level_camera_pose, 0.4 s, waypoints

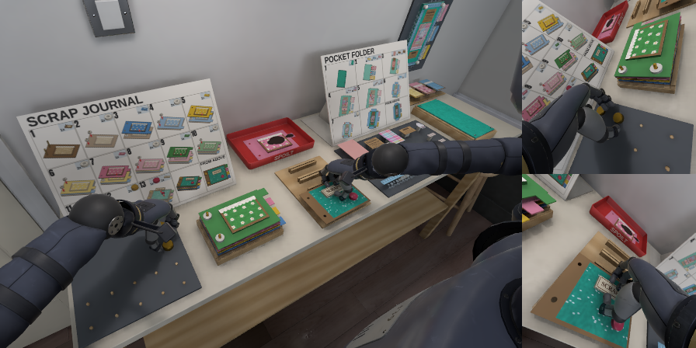R 235 577 540, 0 100 0, -53 0 85, 11, tips 17 28 106, 18 65 108, 7 44 70, -10 40 61, -21 39 55. L -188 554 358, 2 100 -1, -25 -1 -97, 38, tips 15 -20 125, 24 -73 126, 6 -73 125, -10 -40 66, -21 -39 60. Base. Camera 598, 4 69 72, 100 -6 0
R559644385500600500447500585011t500500500i500500500m500500500r500500500l500500500 L453638339502600499475499403038t500500500i500500500m500500500r500500500l500500500 B500500500

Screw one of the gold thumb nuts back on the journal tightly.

R559644385500600500447500585000t501506498i502491497m500500496r500500496l500500497 L453639339502600499475499403038r501500500
